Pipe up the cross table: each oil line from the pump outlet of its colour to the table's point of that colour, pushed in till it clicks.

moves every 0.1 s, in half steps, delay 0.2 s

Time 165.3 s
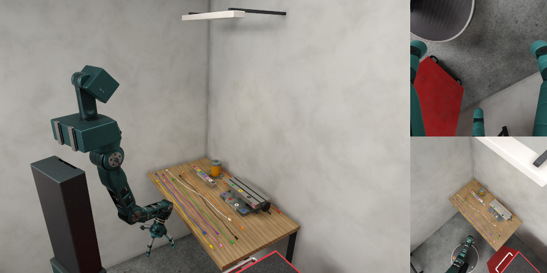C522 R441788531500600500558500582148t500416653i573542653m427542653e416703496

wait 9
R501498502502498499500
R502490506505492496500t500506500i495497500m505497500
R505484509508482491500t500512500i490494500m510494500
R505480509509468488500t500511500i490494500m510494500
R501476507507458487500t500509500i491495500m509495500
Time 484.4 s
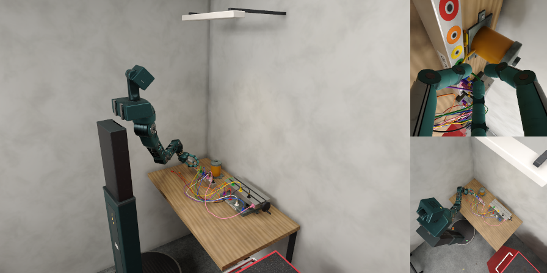C522 R488749709584554494552416481021t500480653i516509653m484509652e429704646

R489492483525534516500
R489494483526536517500
R489496483528536516500
R492498483527534515500
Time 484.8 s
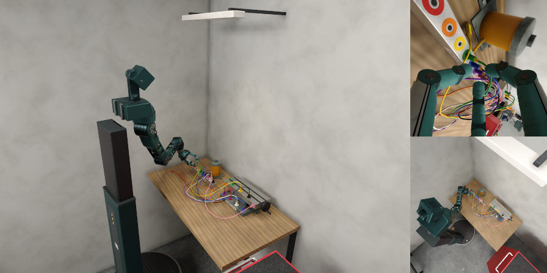C522 R486747705574565485552430452022t500480653i517510653m484510652e431705643

R492498481525534516500
R492500481525536516500
R492500481525536516500
R494502479525534516500
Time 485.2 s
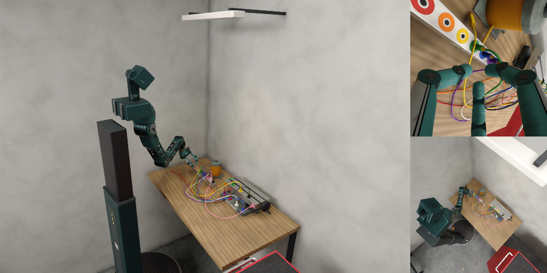C522 R483747701561577481544447427022t500480653i517510653m483510652e431707639

R494504477526534517500
R494506477526536517500
R494508477525536516500
R498516478521530514500
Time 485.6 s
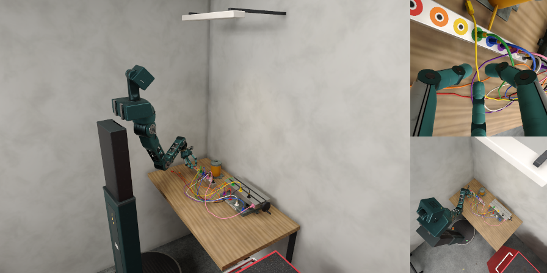C522 R482748696546587483528468409022t500480653i517510653m483510652e432710633

R505526484515520509500
R509528488508510504500
R505518493
R502506499
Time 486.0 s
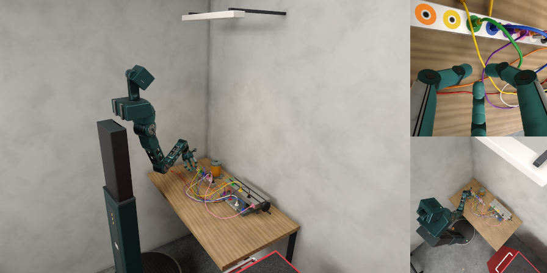C522 R482752693537592487514481403022t500480653i517510653m483510652e431712628

R501500502500500500500
hold
R503504500500502500500
R511518501500506500500
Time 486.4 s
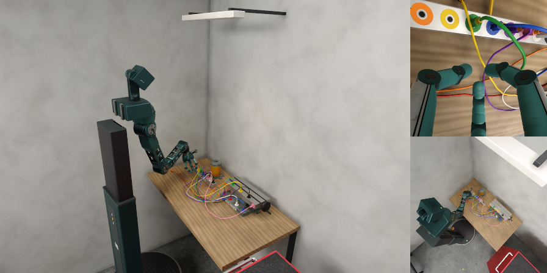C522 R482753693536592487514481403022t500480653i517510653m483510652e431712628

R518528504500512500500
R521534504500514500500
R520536502500510500500
R517536499
